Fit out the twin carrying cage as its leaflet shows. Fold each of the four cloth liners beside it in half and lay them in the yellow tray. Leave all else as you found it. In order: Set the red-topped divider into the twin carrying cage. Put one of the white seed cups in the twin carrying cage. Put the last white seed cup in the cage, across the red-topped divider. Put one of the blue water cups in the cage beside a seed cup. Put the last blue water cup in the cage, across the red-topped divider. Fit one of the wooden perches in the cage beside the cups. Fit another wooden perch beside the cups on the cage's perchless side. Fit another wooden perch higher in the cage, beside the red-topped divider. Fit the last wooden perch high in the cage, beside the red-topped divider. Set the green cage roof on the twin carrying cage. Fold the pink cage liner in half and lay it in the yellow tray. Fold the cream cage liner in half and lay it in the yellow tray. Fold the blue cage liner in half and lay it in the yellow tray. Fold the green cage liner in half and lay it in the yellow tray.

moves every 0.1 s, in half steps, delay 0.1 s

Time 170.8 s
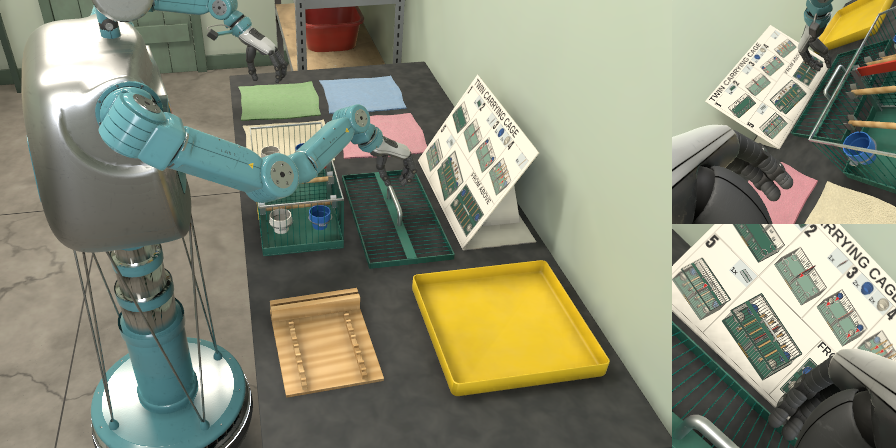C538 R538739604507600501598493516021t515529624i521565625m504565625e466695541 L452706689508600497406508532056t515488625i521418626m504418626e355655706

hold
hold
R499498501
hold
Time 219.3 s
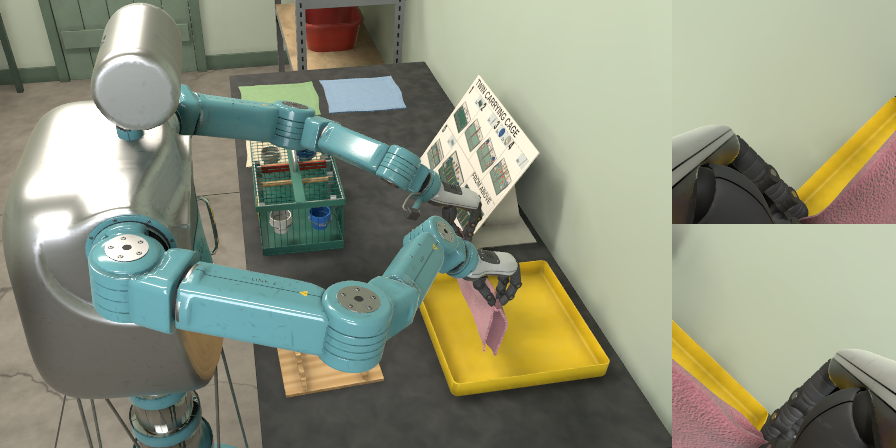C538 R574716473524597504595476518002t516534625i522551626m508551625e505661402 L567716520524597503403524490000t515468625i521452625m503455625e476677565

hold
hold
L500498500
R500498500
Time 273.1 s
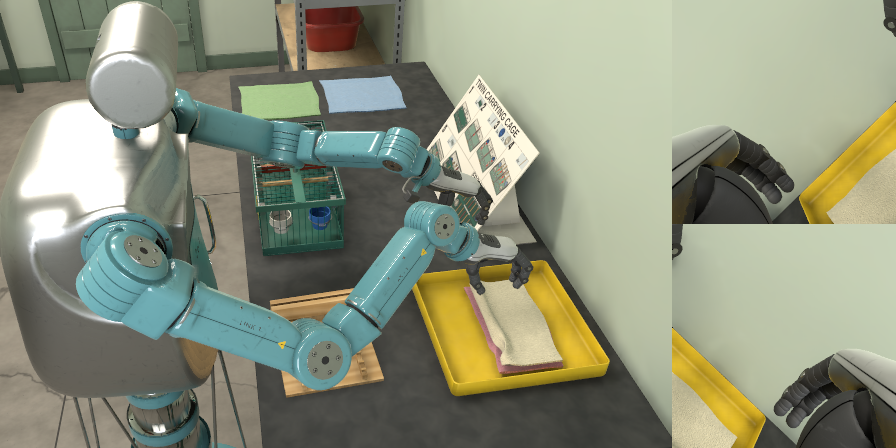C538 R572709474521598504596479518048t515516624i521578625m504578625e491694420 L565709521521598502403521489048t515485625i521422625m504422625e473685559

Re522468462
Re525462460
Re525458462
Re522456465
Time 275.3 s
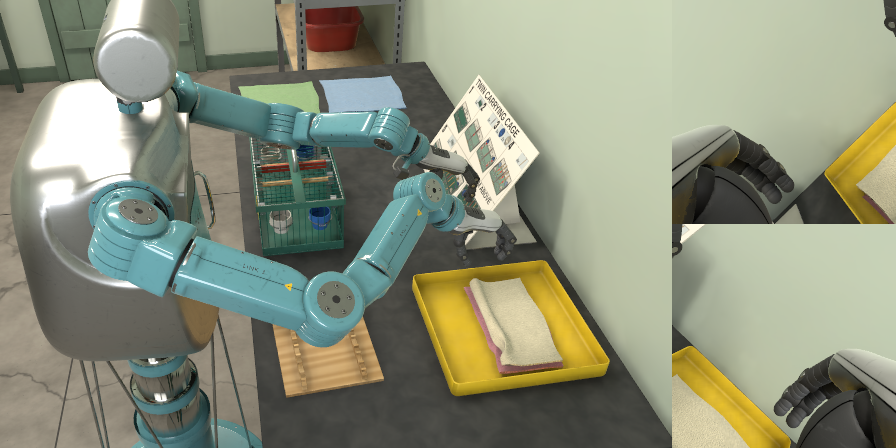C538 R569709498520598504596480518048t515516624i521578625m504578625e495678434 L562709545521598502403521489048t515485625i521422625m504422625e469685585

B500549500
B500552500
B500555500
B500557500
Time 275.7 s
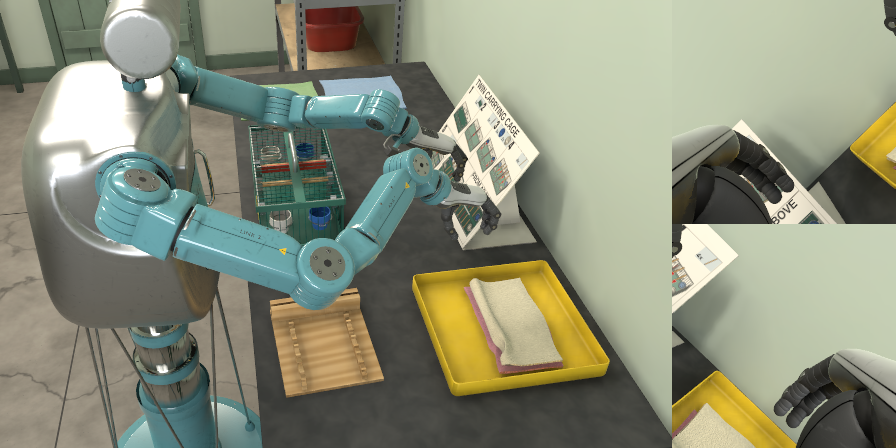C538 R565709520520598504596480518048t515516624i521578625m504578625e492678456 L558709567521598502403521489048t515485625i521422625m504422625e466685608

B500560500
B500563500
B500566500
B500567500
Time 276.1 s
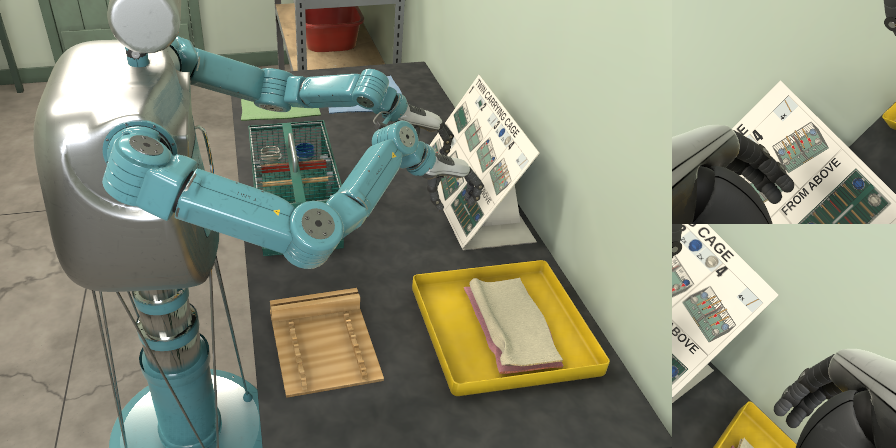C538 R562709542520598504596480518048t515516624i521578625m504578625e488678476 L555709590521598502403521489048t515485625i521422625m504422625e463685627

B500569500
B500571500
B501572500
B501573501
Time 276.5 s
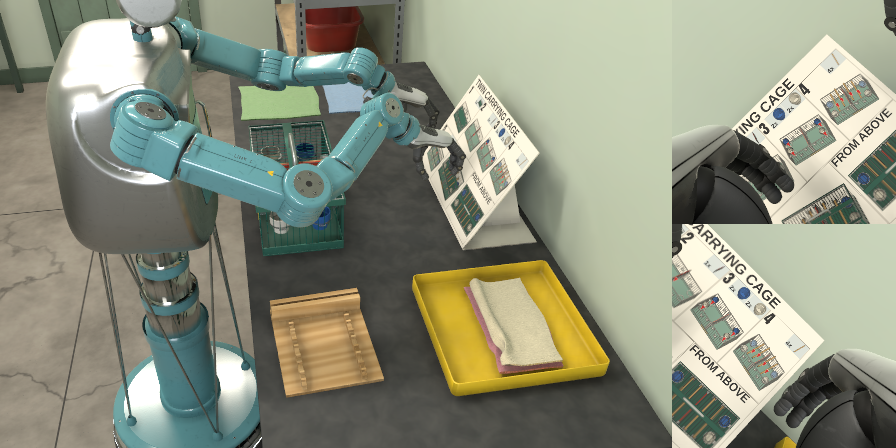C538 R557709576520598504596480518048t515516624i521578625m504578625e483678514 L550709624521598502403521489048t515485624i521422625m504422625e457685665

B500574501
B500575500
B500576500
B500576500
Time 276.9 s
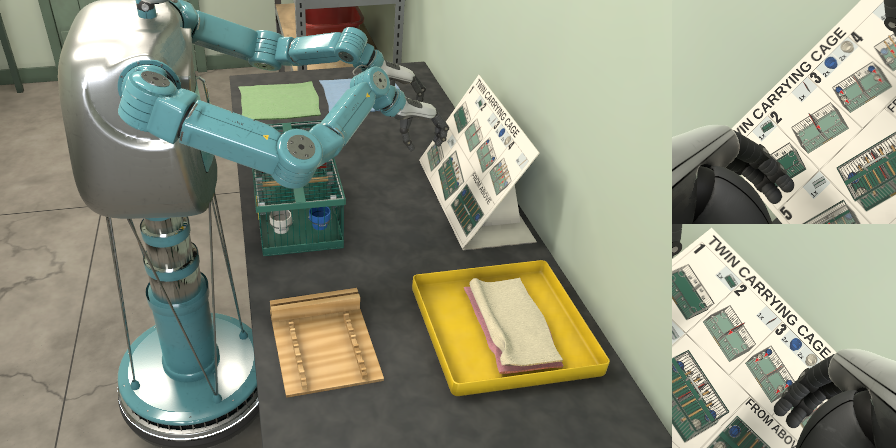C538 R553709605520598504596480518048t515516624i521578625m504578625e479678538 L545709652521598502403521489048t515485625i521422625m504422625e453685689

B500575500
B500575500
B500575500
B500574500
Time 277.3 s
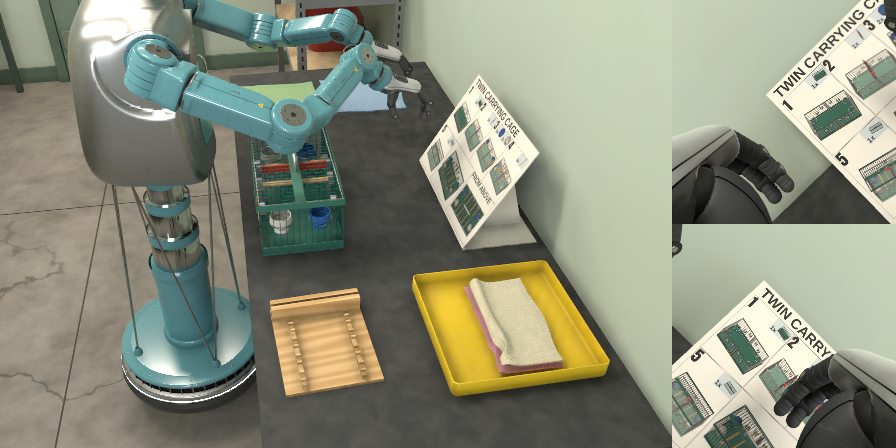C538 R547709641520598504596480518048t515516624i521578625m504578625e473678579 L540709689521598502403521489048t515485625i521422625m504422625e447685730

B500572500
B500571500
B500570500
B500568500
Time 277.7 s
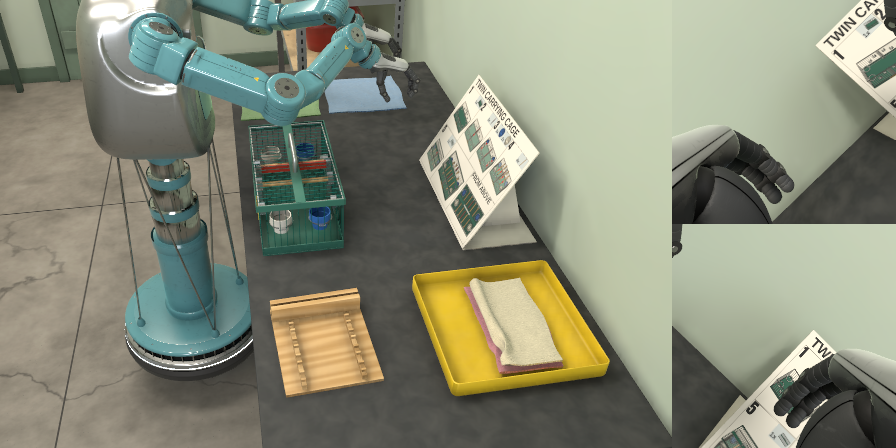C538 R542709672520598504596480518048t515516624i521578625m504578625e468678610 L535709720521598502403521489048t515485624i521422625m504422625e442685761

B500566500
B500563500
B500561500
B500558500
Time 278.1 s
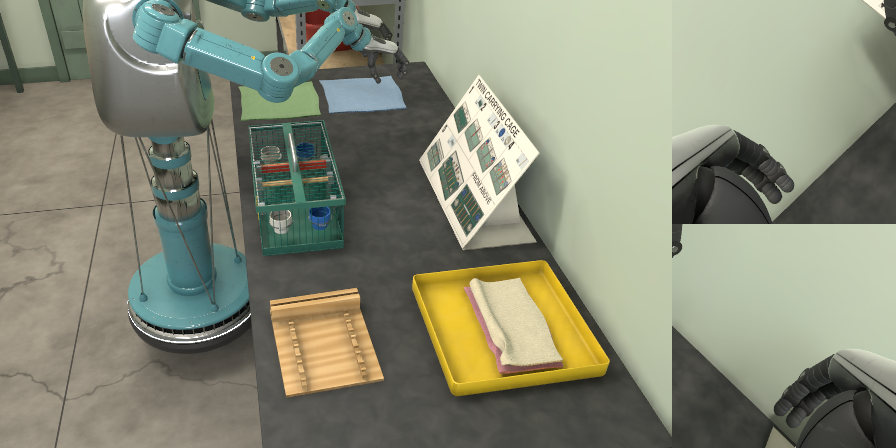C538 R538709701520598503596480518048t515516624i521578625m504578625e464678637 L530709748521598502403521489048t515485625i521422625m504422625e438685789

B500556500
B500553500
B501549500
B501545500
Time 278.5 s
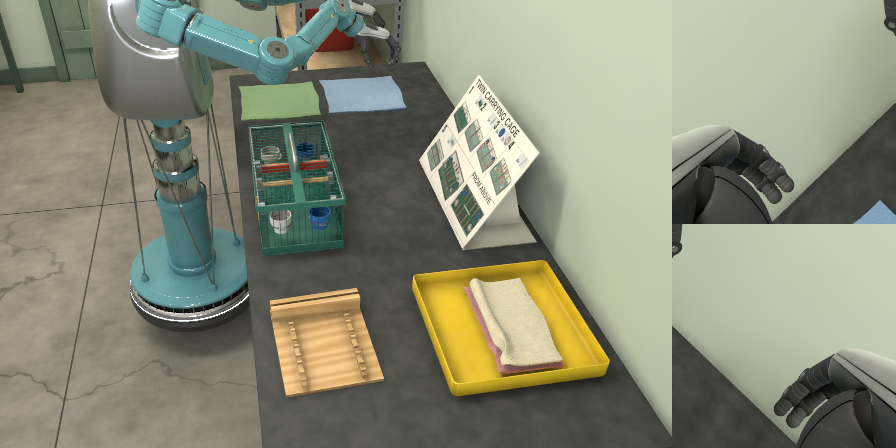C538 R534709725520598503596480518048t515516624i521578625m504578625e460678660 L527709772521598502403521489048t515485625i521422625m504422625e434685812

B500542500
B499539500
B500535500
B500531500
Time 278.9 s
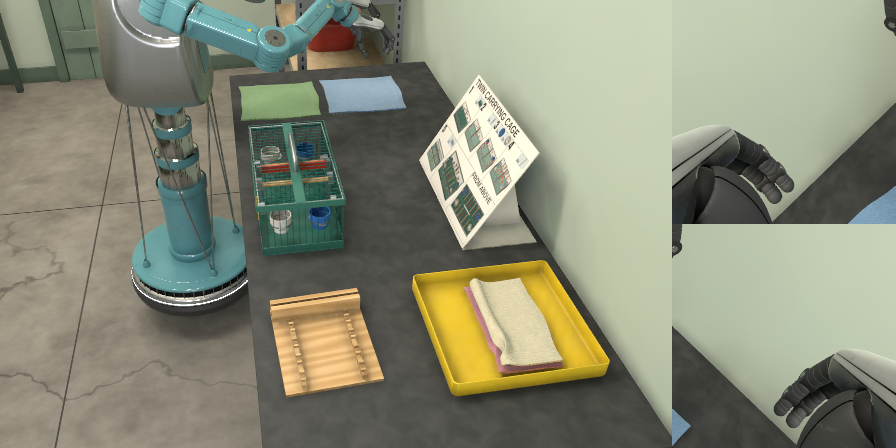C538 R532709740520598503596480518048t515516624i521578625m504578625e458678674 L524709788521598502403521489048t515485625i521422625m504422625e432685825

B500527500
B500523500
B500519500
B500514500
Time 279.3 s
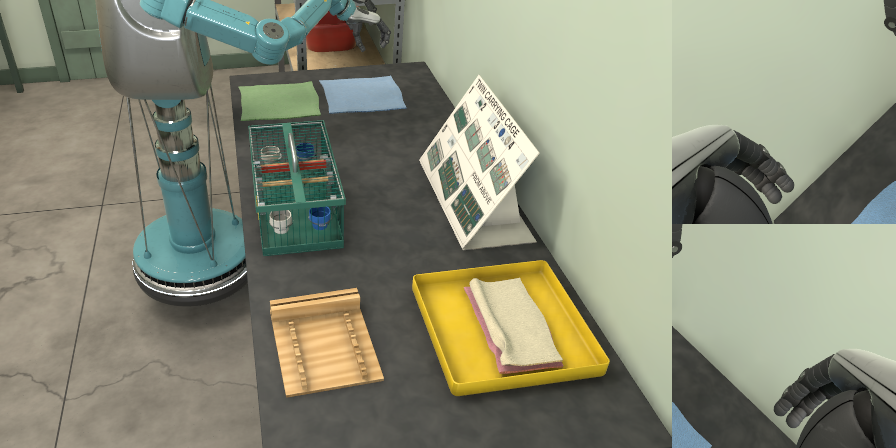C538 R529708753520598503596480518048t515516624i521578625m504578625e456678687 L522709801521598502403521489048t515485625i521422625m504422625e430685839

B500510500
B500505500
hold
hold
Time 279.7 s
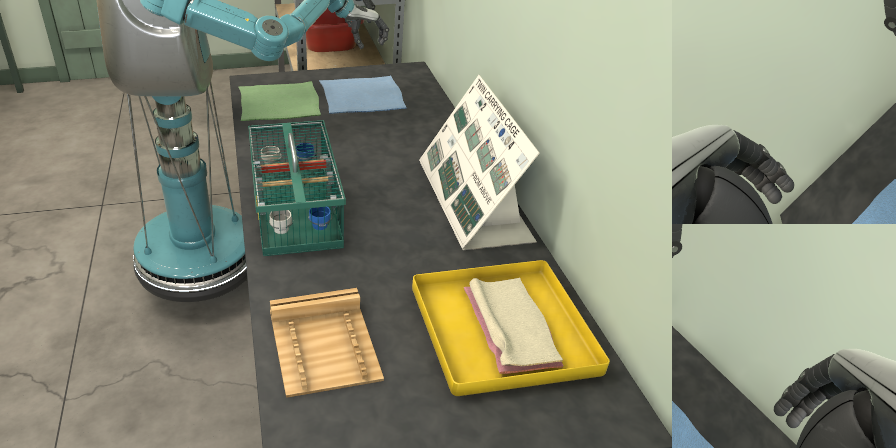C538 R529709757520598503596480518048t515516624i521578625m504578625e456678690 L522709804521598502403521489048t515485624i521422625m504422625e430685842

R501508499t500501500i500498500m500498500 L500508500t500497500i500502500m500501500
R500520500500500503500t500503500m500499500 L501520501500500503500t500496500
R500538503500500506500t501512499i500492499m500496499 L501538504500500506500t501488498i500507499m500504499
R500556503498500507500t500502500i500498500m500499500 L501554501498500507500t500498500i500501500m499500500
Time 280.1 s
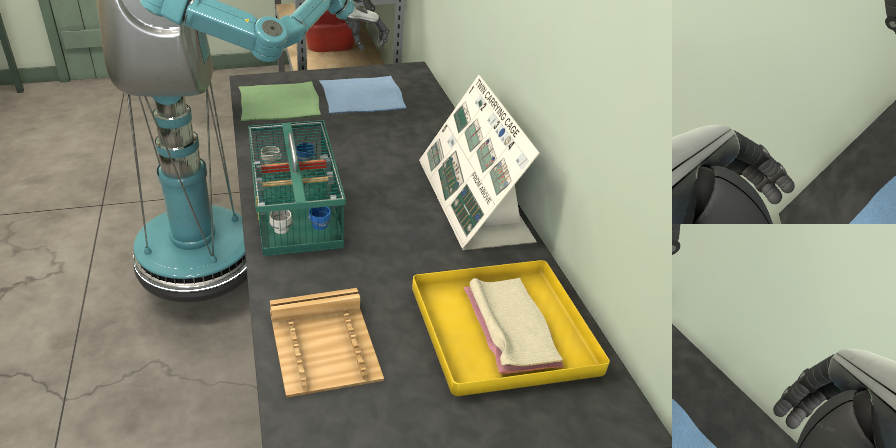C538 R529711757519598503596481518044t515518624i521577625m504577625e455680691 L522711804520598502403520489044t515482624i521424625m504423625e429686841

R501576501498500510500t500510498i500493499m500495499 L503574503498500510500t500492499i500506500m500503500
R500586503497500511500t499496501i500502501m500500501 L503586506500500511500t499505501i500498501m500501501
R500594503498500513500 L503592506498500513500i500498500
R500594503498500513500 L503594506498500513500
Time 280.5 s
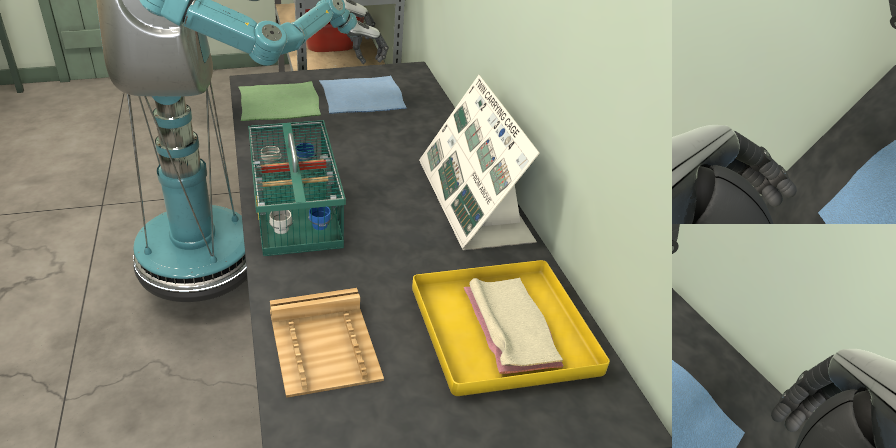C538 R529727757511599502598489518036t515523624i521573625m504574625e453685695 L522727805512599502401512489037t515478624i521427626m504425625e428690837

R501596501498500510500t500497500 L501594504498500513500
R501594501498500510500 L501594504500500511500
R500590500498500507500 L501590501
R500580500500500506500 L501582501500500503500
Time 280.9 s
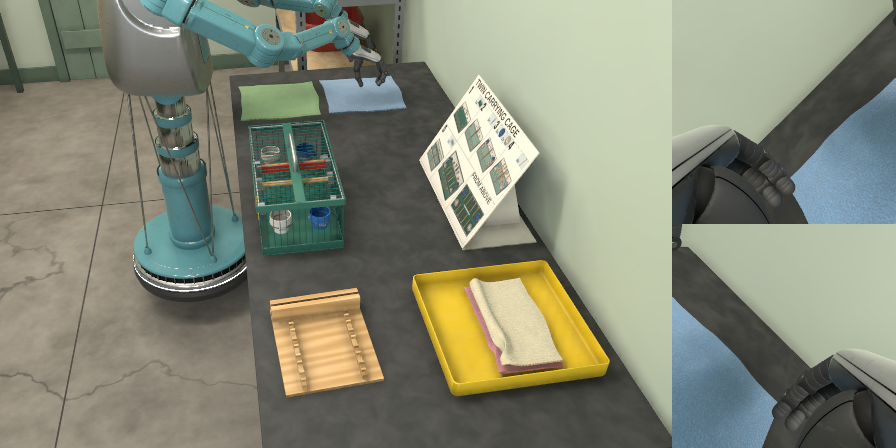C538 R529745757504600501598496518041t515519624i521575626m504575626e451688701 L522745806504600501401504489042t515482625i521424625m504425625e429692832

R500564500 L500566500500500503500
R501546501500500503500 L500548500
R501530501 L500530500
R500518500 L500520500
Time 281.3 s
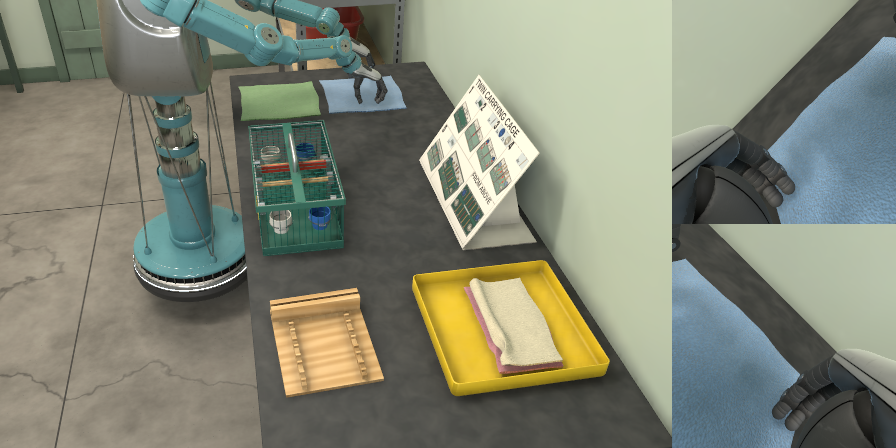C538 R529760758500600500598500518042t515518624i521575626m504575626e449690711 L522760806502600501401502489042t515482625i521424625m504425625e430692823

R500512500 L500512500499500501500
R500510500 L500510500
hold
R500502500499500501500i500501499 L500504500m500499500
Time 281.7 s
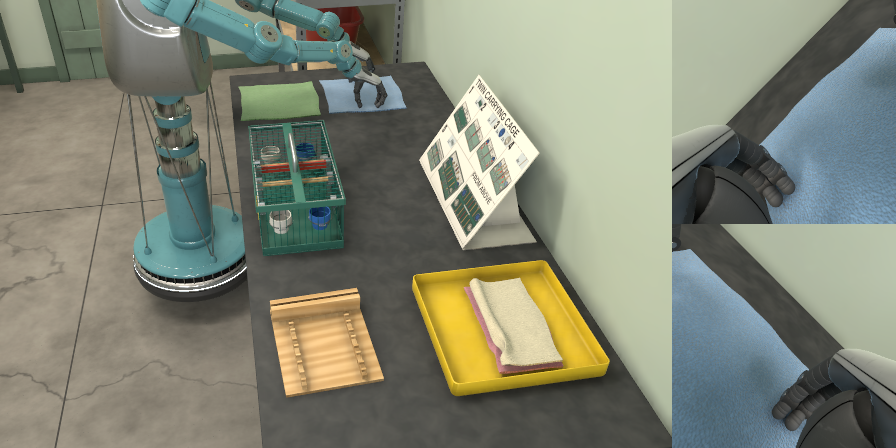C538 R529762758501600500598499518042t515518624i521575626m504575626e448690713 L522762806501600500401501489042t515482625i521425625m504425625e430692821

Rm500500499
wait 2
Lt501500499i501500500
hold
R501504501
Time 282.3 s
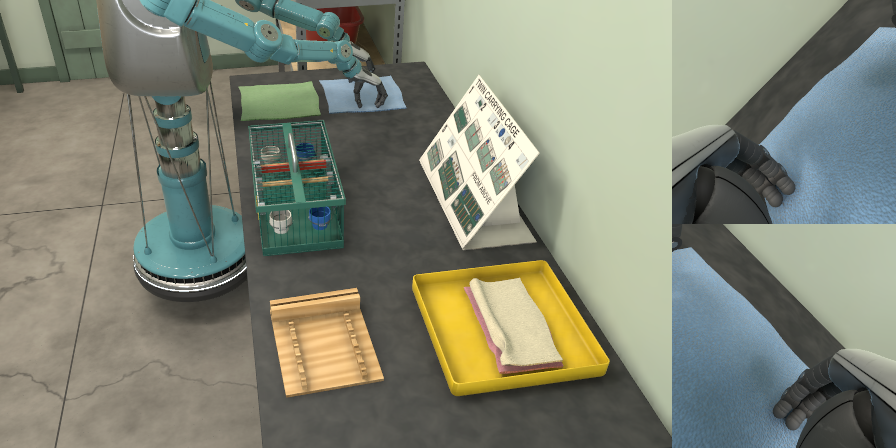C538 R528762758500600500598500519042t515518624i521575625m504576625e448690713 L522762806501600500401501489042t515482624i521425625m504425625e431691821

Ri500500501 Lt501499500m500498500
Rt501500501m500500501
hold
Lt501499501i500500501
hold
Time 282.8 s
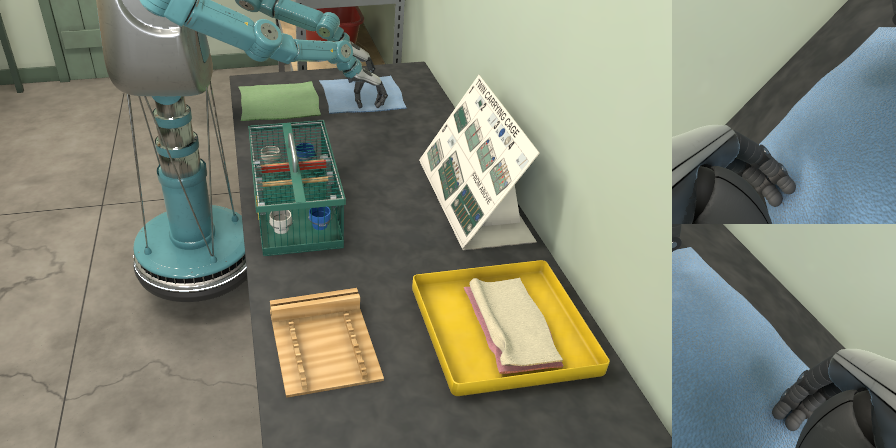C538 R529762758500600500598500518042t515518625i521575626m504575625e448689714 L522762806501600500401501489042t515482624i521425626m504425625e431692821

Rt501507500i500494500m500495500 Lt501495500i500505500m500504500
Lt500495500i500507500
Ri500493500m500494500
Rt500508499i500493499m500494499 Lt500495500i500507500m500504501
Rt500508499i500493499 Lt500494499i500508499m500504500
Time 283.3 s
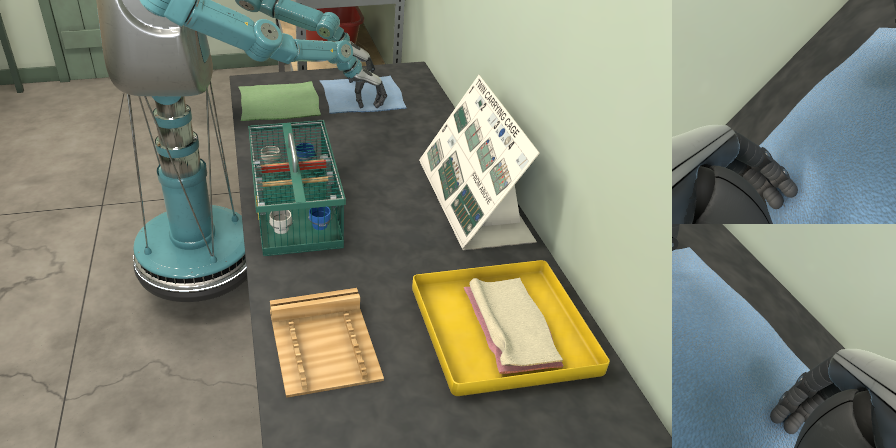C538 R529762758500600500598500518033t515522625i521569626m504571626e449689714 L522762806501600500401501489037t515480625i521429626m504428625e431691821

Ri500493500m500495500 Lt500494500i500509499m500505500
Rt500506499m500496500 Lt501494500i500508499m500506500
Rt500506500i500494500m500496501 Lt501495500i500507500m500505500
Rt500506500i500492499m500495500 Lt501493500i500506500m500505500
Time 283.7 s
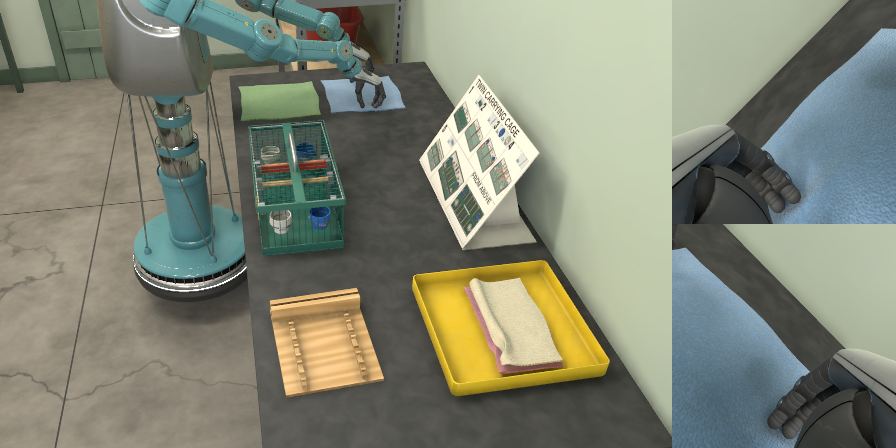C538 R529762758500600500598500518021t515528625i521563626m504565625e449689714 L522762806501600500401501489027t515477625i522437626m504433626e431691821

Rt500505500i500492499m500494500 Lt501492499i499507499m500506499
Rt500507499i500493499m500494499 Lt500492499i499509499m500506500
Rt500508499i500494499m500494499 Lt500497499m500505500
Ri500494500m500494500 Li500507499m500505500
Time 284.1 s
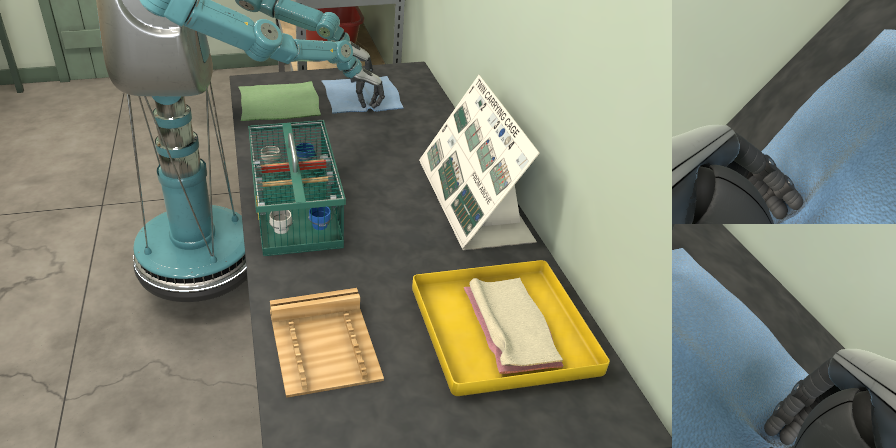C538 R529762758500600500598500518013t515531625i521556626m504560626e449689714 L522762806501600500401501489018t515474625i521442626m504439625e431691821

Rt500507500i500494500m500495500 Li500507499m500506500
Rt500502499i500493498m500494499 Li500506499m500505500
Rt500505499i500495499m500497499 Li500505499m500506500
Rt502518494i499489496m500493497 Li500504499m500506500
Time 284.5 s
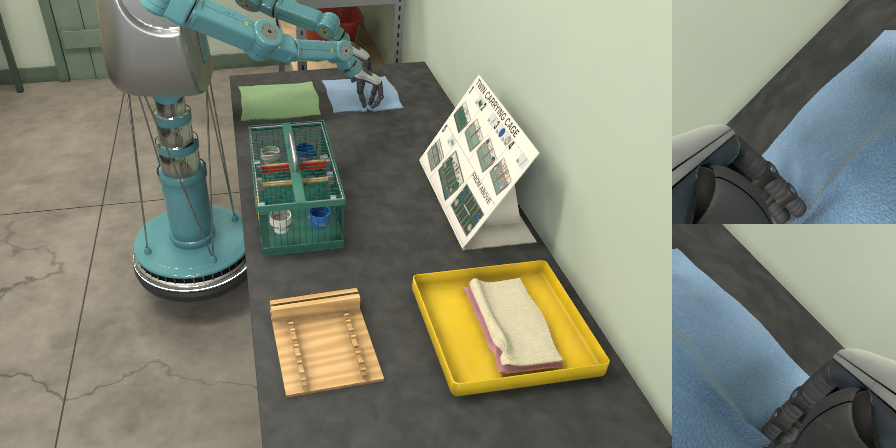C538 R529762758500600500598500518006t515532626i521551626m504556626e449689714 L522762806502600500401501489011t515474625i521450625m504445626e431691821

Rt503531488i498482492m501489495 Lm500506499
Rt505540481i497476487m501486492 Lt500496500i500501500
Rm501486493 Lt501483497i499508497m500505497
Lt503471490i498516492m501509494
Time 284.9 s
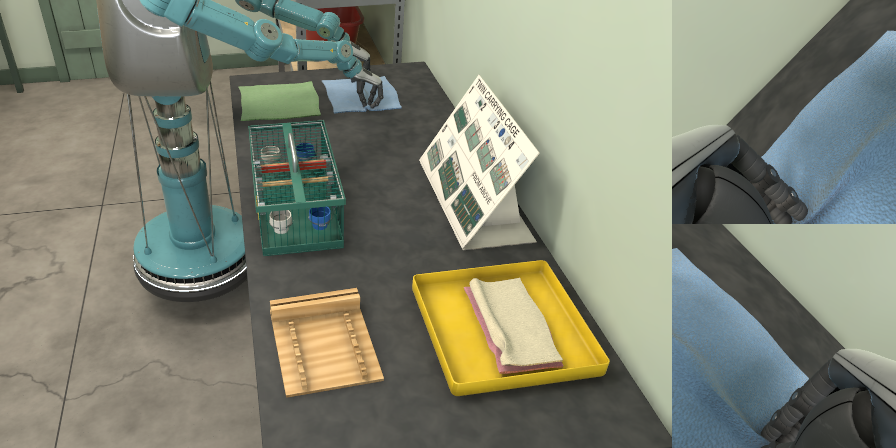C538 R529762758500600500598500518003t515534625i521550625m504555626e448689714 L522762806502600500401502489009t515474625i521452625m504449626e431691821

Lt504462484i497522488m501513493
Lt504464484
Ri497475487
Lt504465484
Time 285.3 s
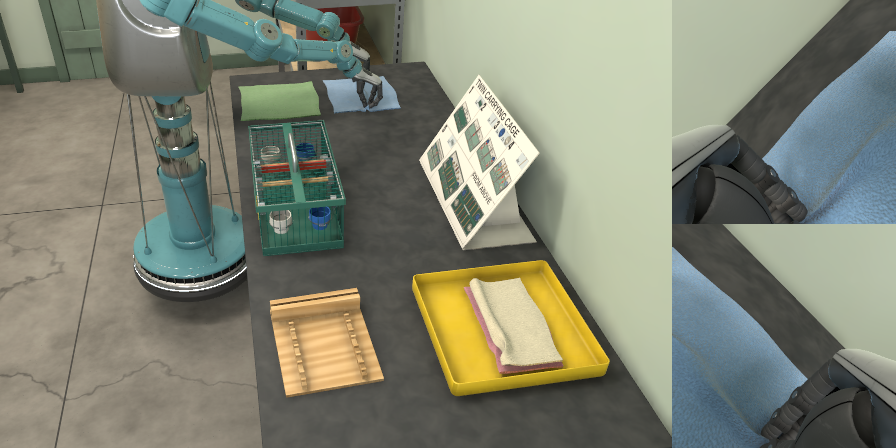C538 R529762758500600500598500519001t515535625i521550626m504551624e448689714 L522762806501600500401501489000t515469624i521453625m504453624e431691821

Lt504464484m501510494
hold
Li497523487
Lm501511495
hold
Lt504464484m501511494
hold
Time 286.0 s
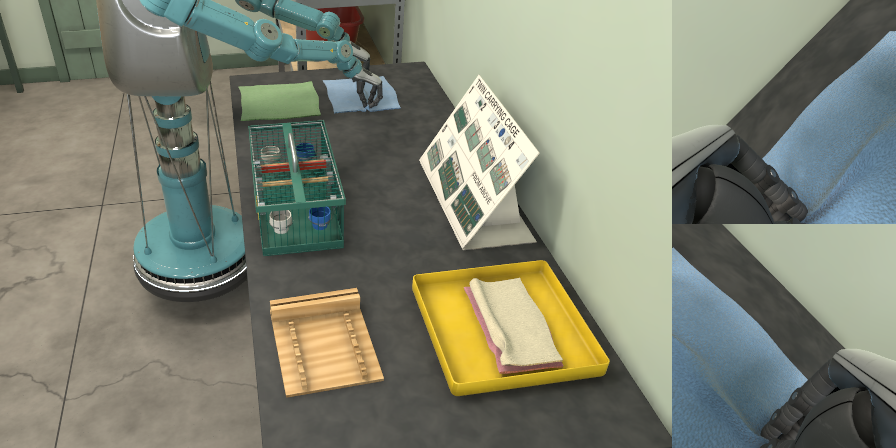C538 R529762758500600500598500519001t515535625i521550626m504551624e448689714 L522762806501600500401501489000t516468624i521453625m505454625e431691821

hold
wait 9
R500496497 L499500501
R500488497501500499500 L497492503
R500482497 L497484503
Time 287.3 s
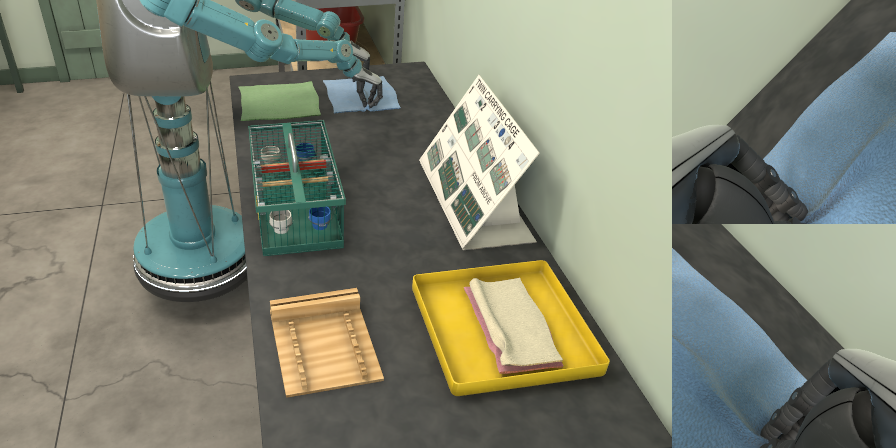C538 R529761758500600500598500519001t515535625i521550626m504551624e449690712 L522761806501600500401501489000t516468624i521453625m505454625e430692822

R500476500500500497500e508496473 L500476503501500499500
R500466500 L500466500e498498527
R500458497500500497500 L500458500500500497500
R500450497502500496500 L500450500502500496500
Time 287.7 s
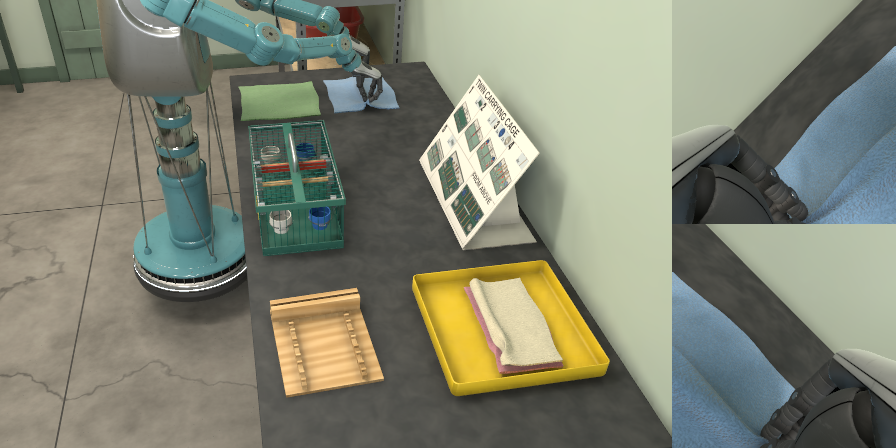C538 R529755758502600500598498519001t515535625i521550626m504551624e450689706 L522754806502600500401502489000t516468624i521453625m505454625e429692828

R499446499502500496500 L497446500502500496500
R500444500500500494500 L497444500502500496500
R501444499 L499444499499500496500
R500444497502500496500 L500444500499500496500
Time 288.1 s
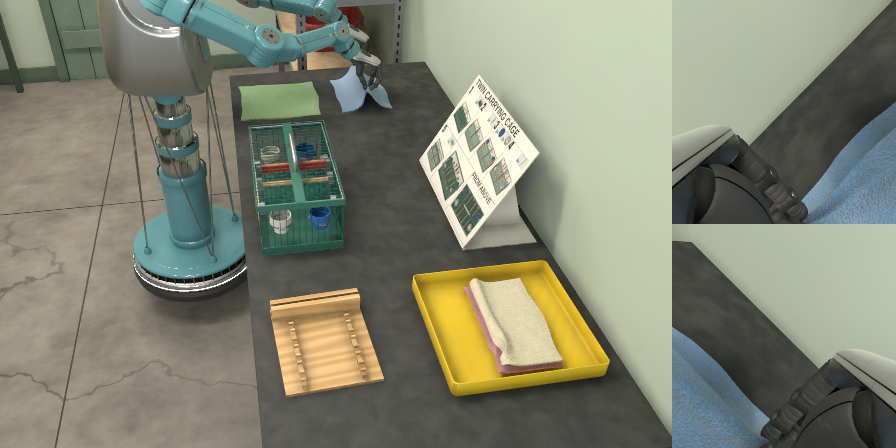C538 R529743758506600501598494519000t515535625i521550626m504551624e452688700 L522743806506600501401506489000t516468624i521452625m505454625e428692833

R500444497502500496500 L499444499500500494500
R499442496502500493500 L497442497502500493500
R499438496500500492500 L496438496500500492500
R496436493500500489500 L494434494502500490500
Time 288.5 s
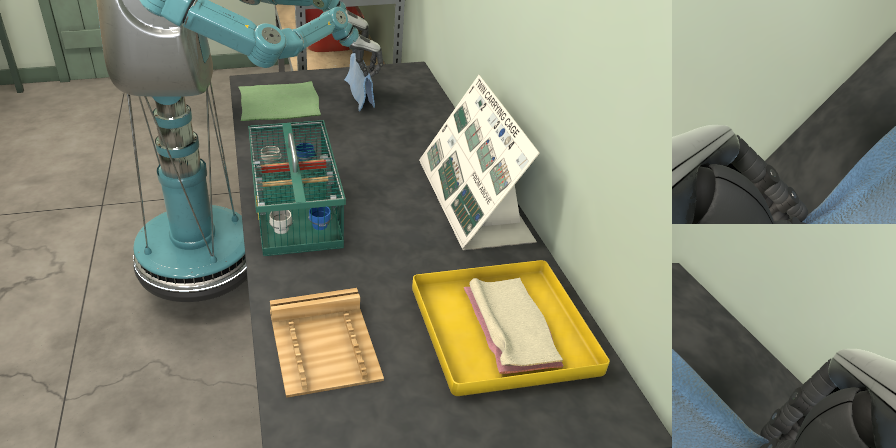C538 R529732757510600502598490518000t515535625i521550626m504551624e453686696 L522732805510600501401510489000t516468624i521452625m505454625e428691836

R495432491502500487500e504484466 L495434491503500486500e498488521
R493434490503500486500e504484466 L493434490502500484500t504464484
R495438491503500486500e502486470 L493438493500500486500
R496452493503500489500 L494452494502500490500
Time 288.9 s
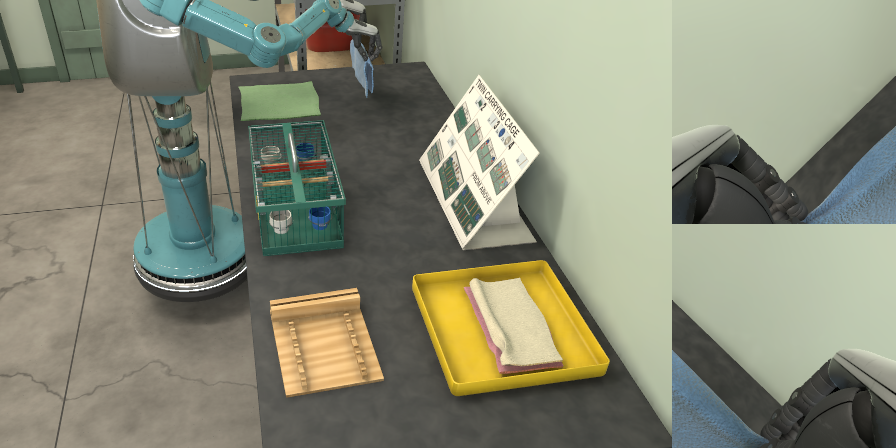C538 R528717755520598504596479518000t515535625i521550626m504551624e453683688 L520717803521598502403521489000t516467624i521452625m505454625e428689841

R499468496502500493500 L497468497502500493500
R500486497 L499486499
L500496500
L500500500
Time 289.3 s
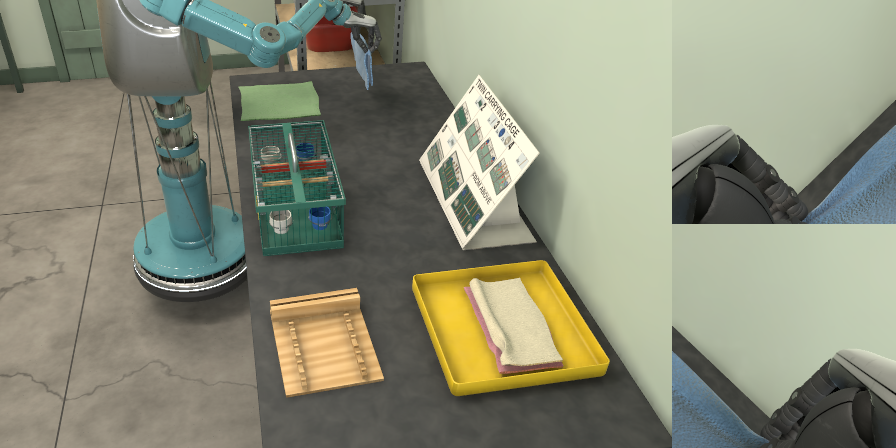C538 R528712755524597505595476518000t515535625i521550626m504551624e454682686 L520712803524597503404524489000t516467624i521452625m505454625e428688842

hold
hold
hold
hold
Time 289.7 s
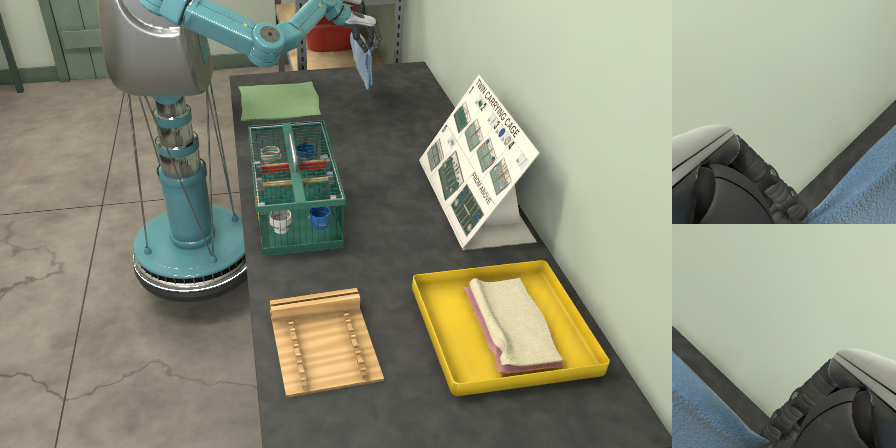C538 R528712755523597505595476518000t515535625i521550626m504551624e454682686 L520712803524597503404524489000t516467624i521452625m505454625e428688842

hold
B500499500
B500496500
R499500499 B500492500
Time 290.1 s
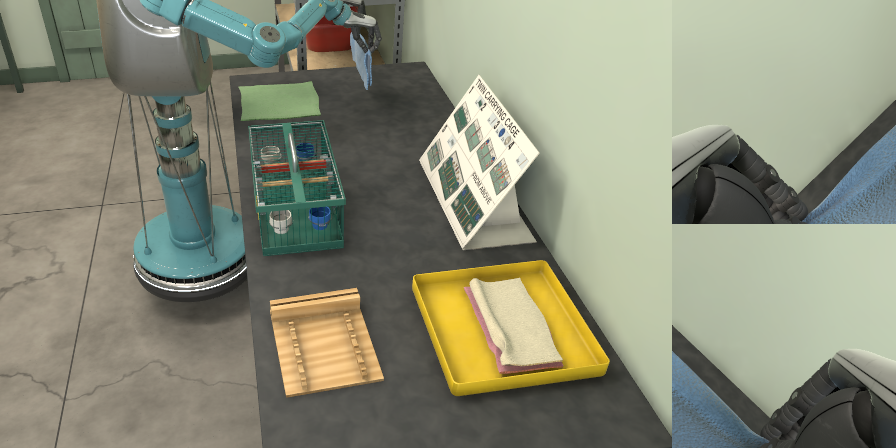C538 R528712754523597505595476518000t515535625i521550626m504551624e454682686 L520712803524597503404524489000t516467624i521452625m505454625e428688842

B500487500
R500500497 B500482500
B500478500
B500474500
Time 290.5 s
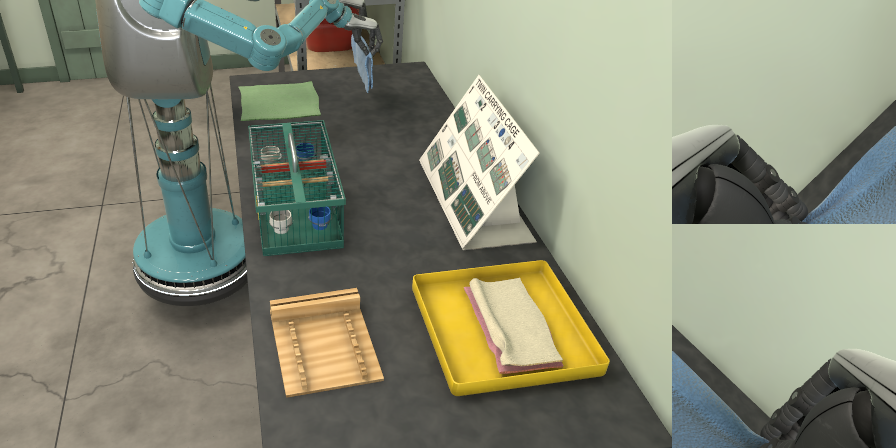C538 R529712748523597505595476518000t515535625i521550626m504551624e454682681 L521712797524597503404524489000t516467624i521452625m505454625e429688837

B500470500
B500466500
B500462500
B500458500
